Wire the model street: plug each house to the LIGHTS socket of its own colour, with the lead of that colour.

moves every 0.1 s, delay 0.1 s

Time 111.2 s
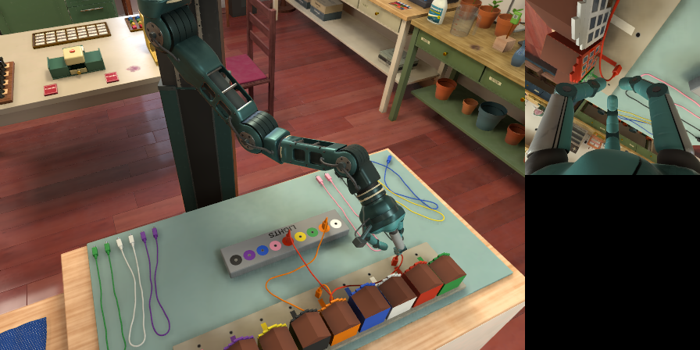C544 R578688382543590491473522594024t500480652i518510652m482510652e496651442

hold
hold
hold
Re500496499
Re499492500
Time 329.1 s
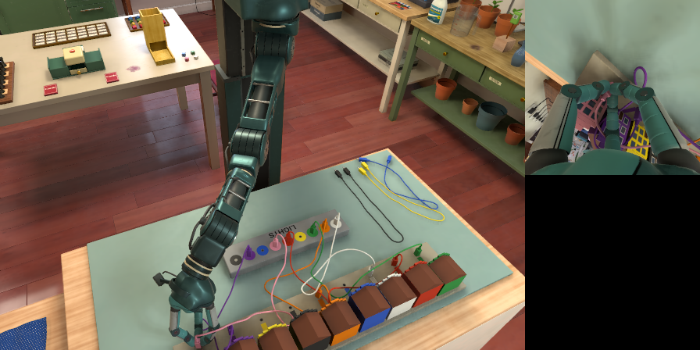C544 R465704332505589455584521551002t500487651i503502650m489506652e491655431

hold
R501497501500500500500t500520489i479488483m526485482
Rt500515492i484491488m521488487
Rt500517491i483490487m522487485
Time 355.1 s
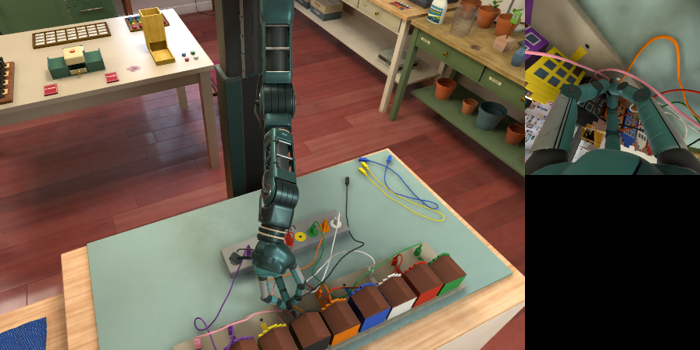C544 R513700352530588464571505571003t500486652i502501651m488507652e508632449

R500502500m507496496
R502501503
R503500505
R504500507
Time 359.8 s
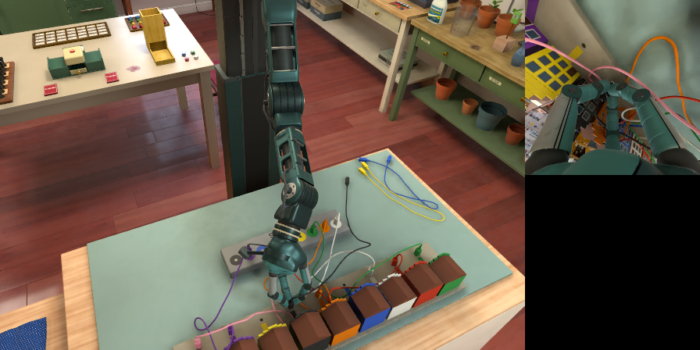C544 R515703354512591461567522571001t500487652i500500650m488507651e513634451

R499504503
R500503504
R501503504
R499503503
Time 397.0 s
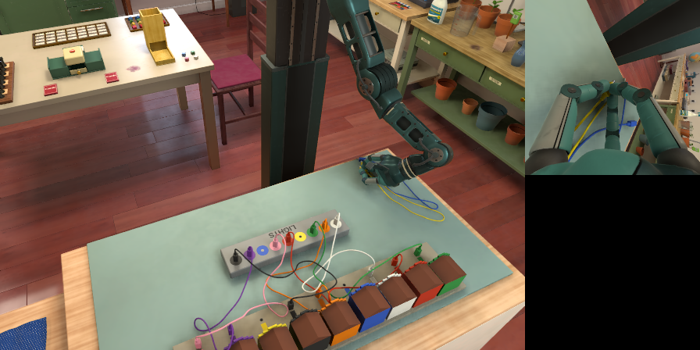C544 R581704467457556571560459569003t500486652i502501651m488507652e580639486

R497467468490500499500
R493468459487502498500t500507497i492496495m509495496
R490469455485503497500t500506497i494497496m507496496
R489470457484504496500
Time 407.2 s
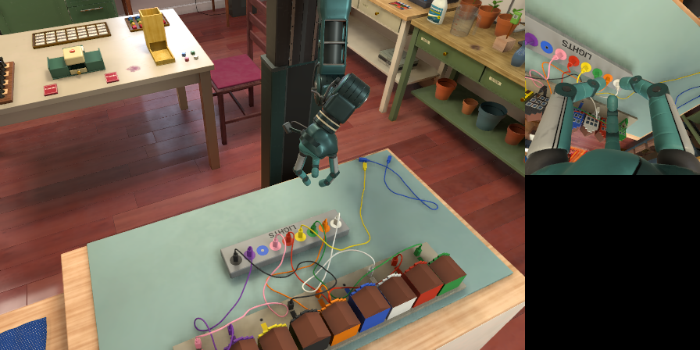C544 R533671421501600493592502539025t500480653i518510653m482510652e548647489

R500500500e500488507
Re500487507
Re500487506
R500500501e500489505
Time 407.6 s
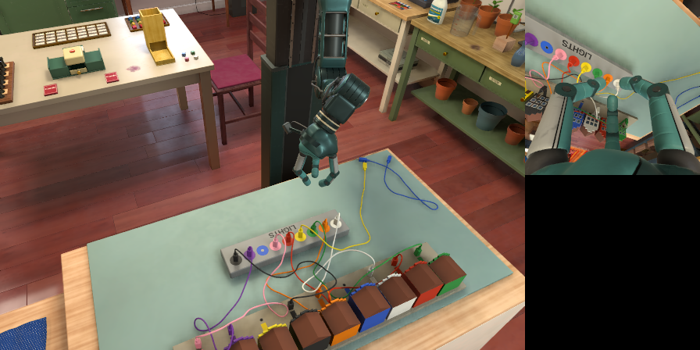C544 R533671421501600493592502539025t500480653i518510653m482510652e548643491

R500499500e500492503
hold
R500500500
hold
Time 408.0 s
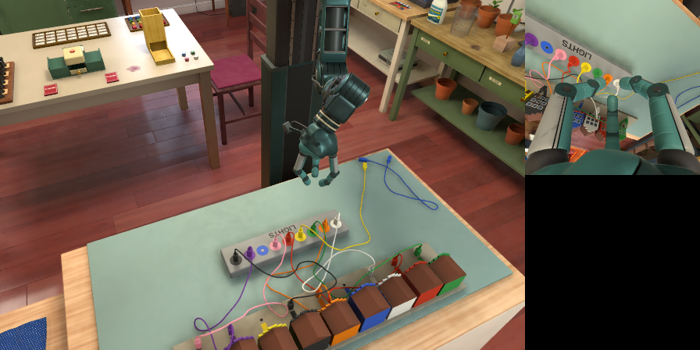C544 R533671421501600493592502539025t500480653i518510653m482510652e548640493

hold
R501500501
R507502506502500500500
R513506511505499499500
R520510516510498498500
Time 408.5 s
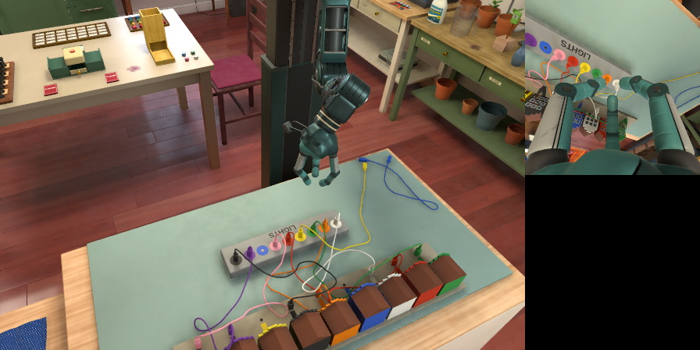C544 R534671422501600494592502539025t500480653i518510653m482510652e548640493

R525514520514498496500
R529517522517497496500
R530518523519496496500
R532519524519495496500
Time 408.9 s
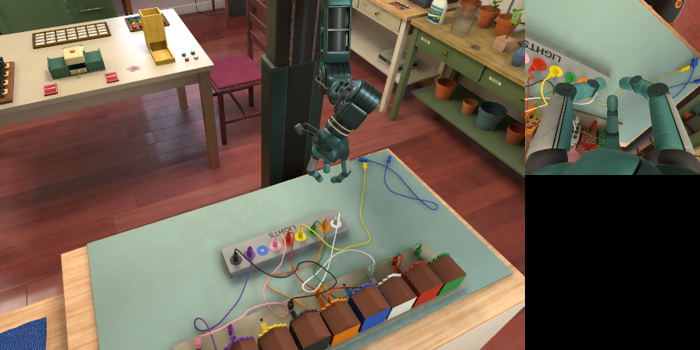C544 R544677430505599512590491542025t500480653i518510653m482510652e551640493

R532520524519495496500
R532521525519495496500
R532520524519495497500
R532521524519495497500
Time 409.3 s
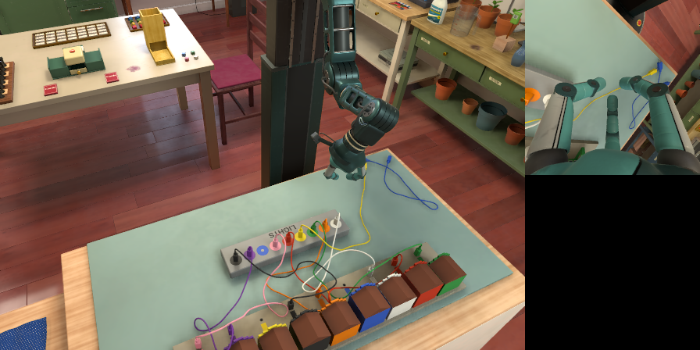C544 R557685442508592540586474543025t500480653i518510653m482510652e555638490

R533521525519496498500
R533520526519498500500
R534519528518501501500
R530518530514505503500
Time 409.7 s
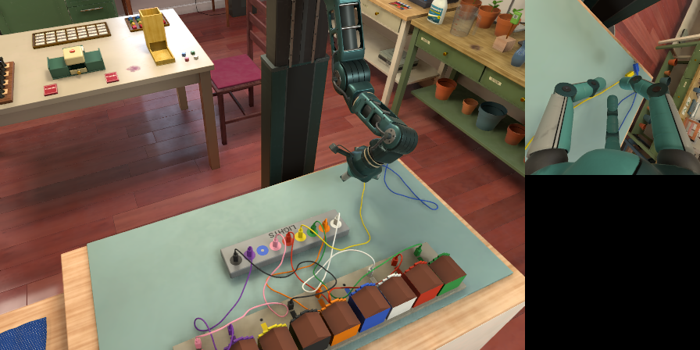C544 R571694453506577564584461539025t500480653i518510653m482510652e562635486

R525516530510509505500
R515513523504509505500
R506511514500507503500
R501508507498505502500
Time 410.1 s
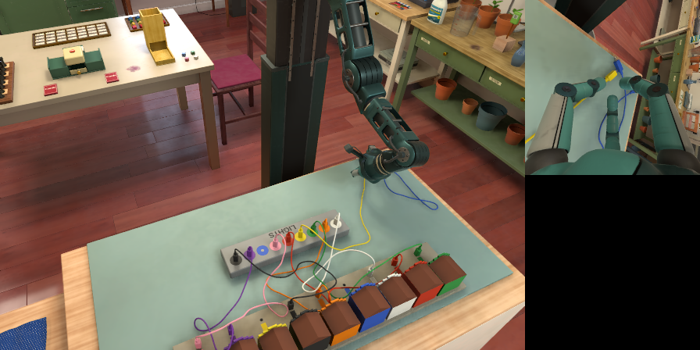C544 R581700465508566574589462524025t500480653i518510653m482510652e567632484

R499505504
hold
R500501500
hold
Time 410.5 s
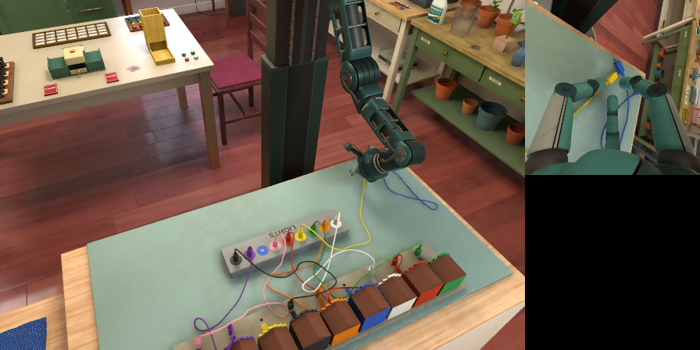C544 R582702468510568573591464521025t500480653i518510653m482510652e566634486

R500500500
R500500502
R501502508503500499500
R503504514507500499500
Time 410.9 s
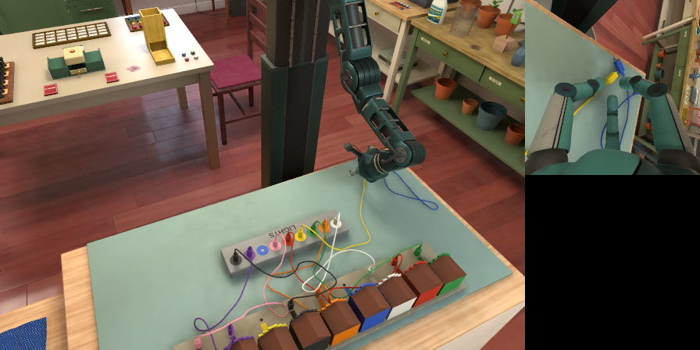C544 R582703468510568573591464521025t500480653i518510653m482510652e566634486

R503508515509500499500
R502512511508500499500
R501511506505500499500
R501507502
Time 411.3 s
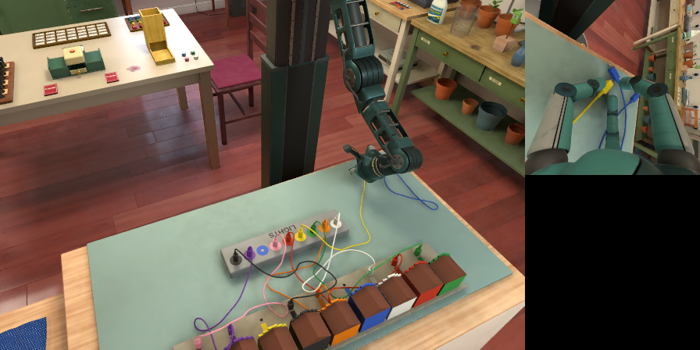C544 R583706474511559580590460517025t500480653i518510653m482510652e569631482

R500504501
R500503501500500500500
hold
Rm500500501
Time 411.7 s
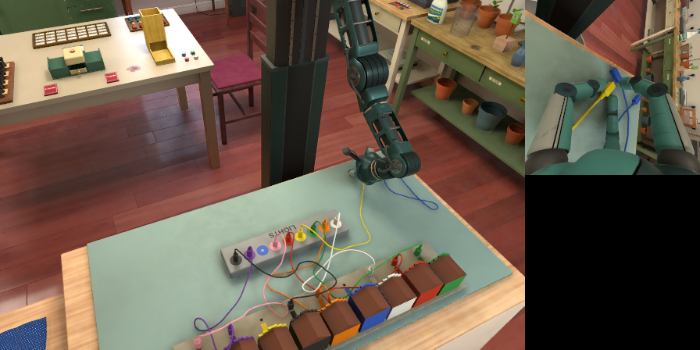C544 R583707474512558581590459516024t500480652i518510653m482510652e570628479

hold
Rm500500501
Rt500502500i497499500m502499500
Rt500504500i496497500m504498500
hold
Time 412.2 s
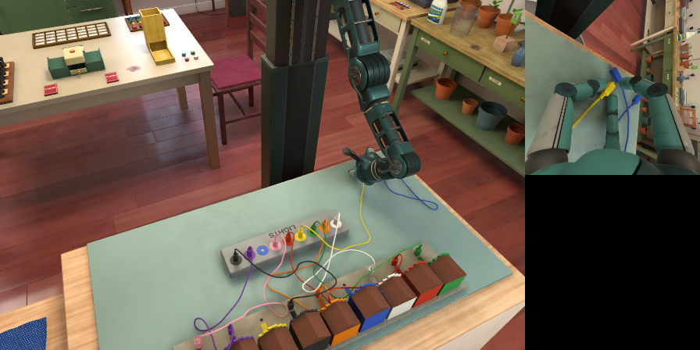C544 R583707474512557581590459516023t500480652i518510653m483510652e570627478

Rt500504500i495497500m504498500
Rt500504500i495497500m504498500
Rt500504500i495497500m504498500
Rt500499500i495497500m499500500
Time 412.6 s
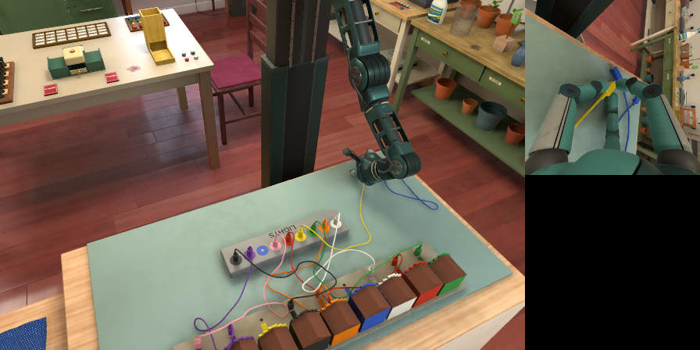C544 R583708474512558581590459516013t500485652i512507653m487508653e570628478

Ri495497500
Ri495497500
Rt500502499i498499498m503498499
Rt500505498i495497496m507496497
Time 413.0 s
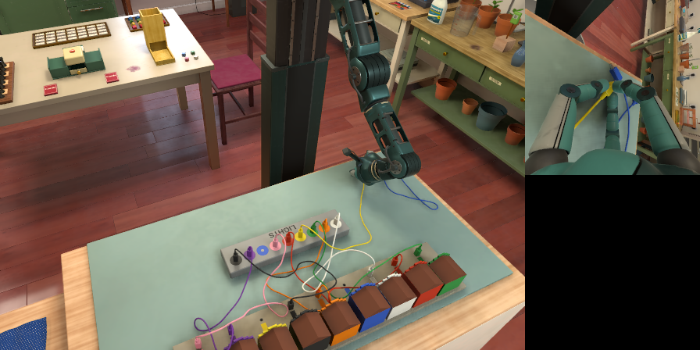C544 R583708474512558581590459516009t500485652i507504653m487508652e570628478

Rt500508497i492495494m511494495
R500499500t500509496i492495495m511493494
R500495498t500506497i497499498m507496496
R500489495501499499500t500506498
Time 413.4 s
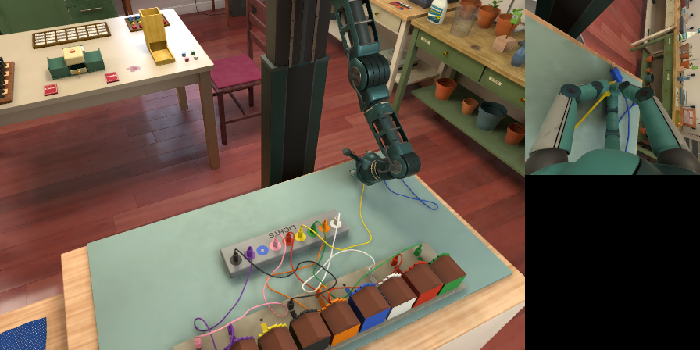C544 R583708474512557581590459516004t500486652i503501650m488507652e570628478

R499481489500497499500i499499499
R499475481498495498500
R496473470495494498500
R494472459492494498500
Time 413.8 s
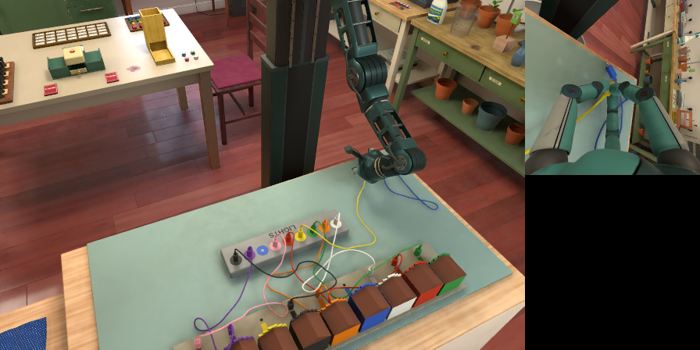C544 R583702471510558581589459519004t500486652i503502650m488507652e569629480

R493472453490495499500
R492473452488496499500
R491472453486498500500
R490471455485499500500
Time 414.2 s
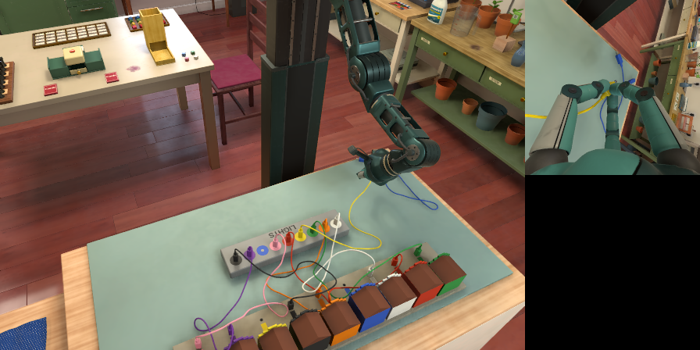C544 R580689451505569572586460532004t500486652i503502650m488507652e569625474

R489471457484500500500
R487472456483501500500
R484475456482502501500
R481478457481502501500
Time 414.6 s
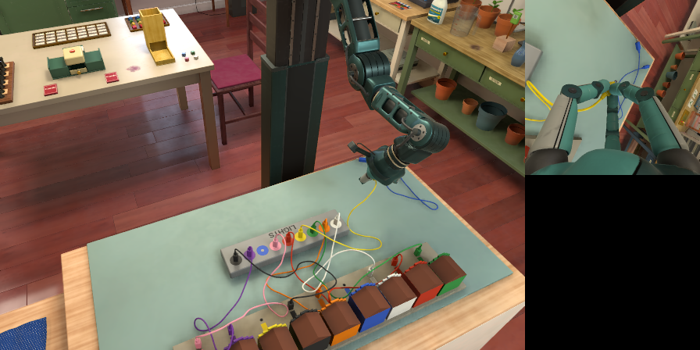C544 R575677431505584554586468541004t500486652i503502650m488507652e567621470

R478483457481502501500
R475488458482502501500t500506497m507495496
R470493459482501501500m507495496
R466497460482500501500m508494496
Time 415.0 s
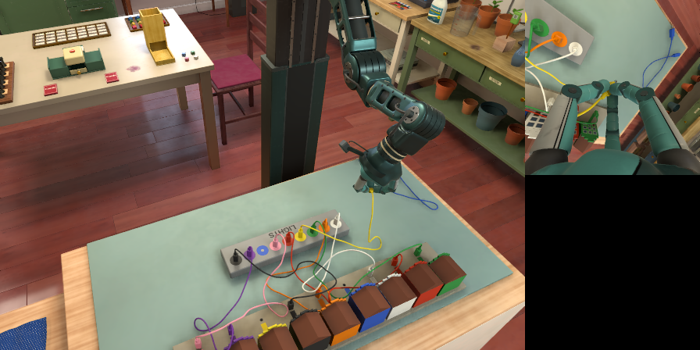C544 R566670412506595530587481545004t500486652i503502650m488507652e563619466

R461499462483500502500t500507496i497498498m509493495
R459499465484500502500t500508496i496497498m510493495
R456500469485499501500i495497497m510492494
R454500471485499501500m510492494
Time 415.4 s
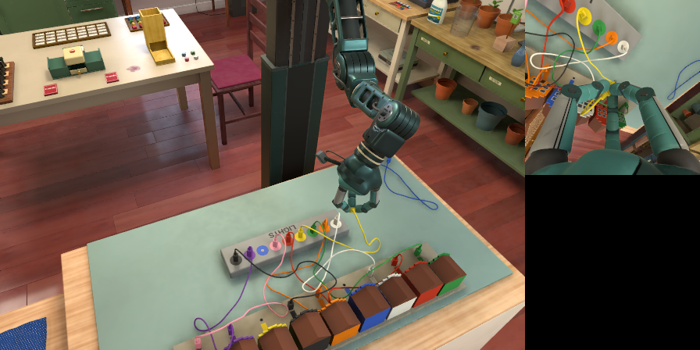C544 R551669395504600506588494548004t500487652i503502650m488507652e556619465

R453500473486498501500m510492494
R453500474486498501500m510492494
R452501475486498501500m510492494
R453501475486499501500m510492494
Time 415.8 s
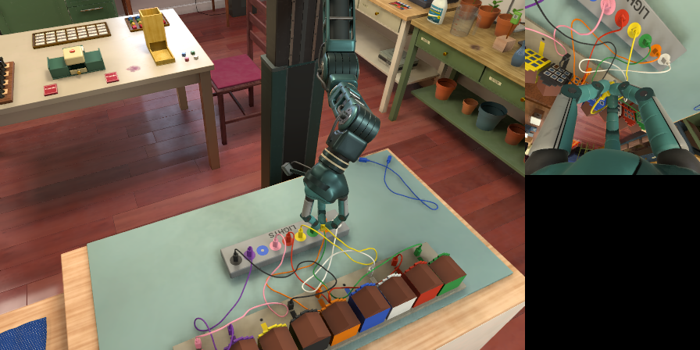C544 R531669382503599486586504550003t500487652i502501650m488507652e546619465

R457500477488499500500m510492494
R463500480490499500500i496498497m510492494
R474500486494499501500m510492494
R484500491497500501500m510492494
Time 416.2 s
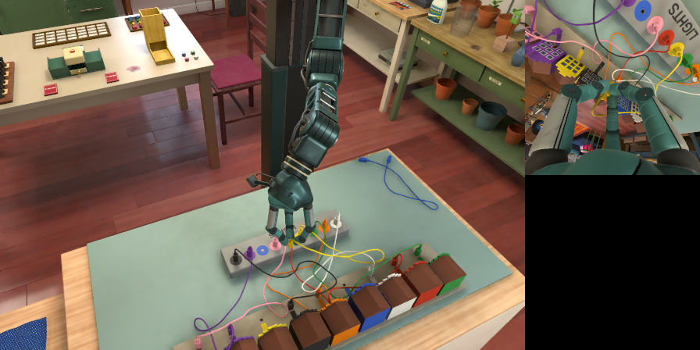C544 R513669372504595470585513551003t500487652i502501650m488507652e537617463

Rt500507497i498499499m508493495
R498500499t500506497i500499500m507494496
Rm507494496
Rm507494496
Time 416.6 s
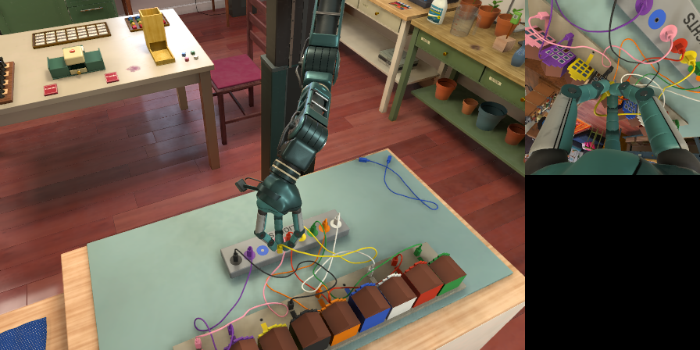C544 R509669369503594467585515550004t500486652i503501650m488507652e535614462

Rm507494496
Rm507494496
R501499500m507493496
Rm507493496e500504500
Rm507493496
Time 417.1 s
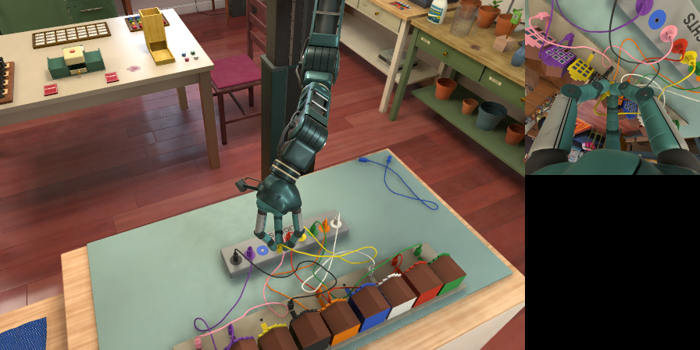C544 R509669369503594467585515550004t500486652i503502650m488507652e535615462

R500500500m507493496e500508500
Rm507493496e500509500
Rm507493496e500510500
Rm507493496e500510500
